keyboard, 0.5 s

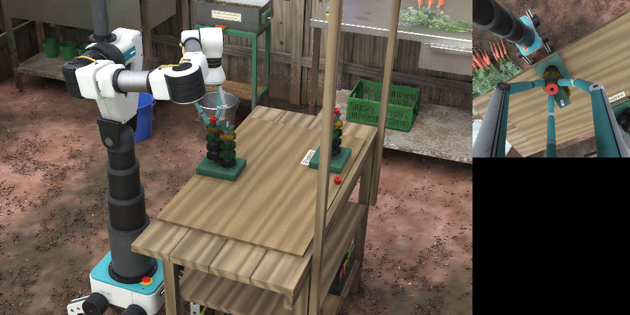R -82 1076 2094, 0 100 0, 99 0 14, 33, tips 0 -23 199, 20 12 199, -20 11 200. Base. Camera 1290, 0 51 86, 100 0 0

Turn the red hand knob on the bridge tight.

> q57
